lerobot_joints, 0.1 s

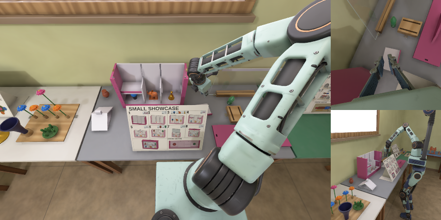R joints 43 49 53 120 87 -56 126, 522 -108 199, 28 -39 -88, -82 -58 0, 17. Torso joints 406. Base. Camera -9 134 810, 56 -1 -83, -1 -100 0
{"j1.pos": 43.3, "j2.pos": 48.5, "j3.pos": 53.3, "j4.pos": 120.0, "j5.pos": 86.5, "j6.pos": -56.3, "j7.pos": 126.0, "grip.pos": 12, "t1.pos": 406.5, "forward.pos": 0.0, "left.pos": 0.0, "turn_left.pos": 0.0}

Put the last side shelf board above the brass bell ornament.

{"j1.pos": 41.6, "j2.pos": 52.2, "j3.pos": 52.0, "j4.pos": 118.6, "j5.pos": 88.2, "j6.pos": -59.4, "j7.pos": 133.6, "grip.pos": 12, "t1.pos": 406.1, "forward.pos": -0.2, "left.pos": 0.0, "turn_left.pos": 0.0}
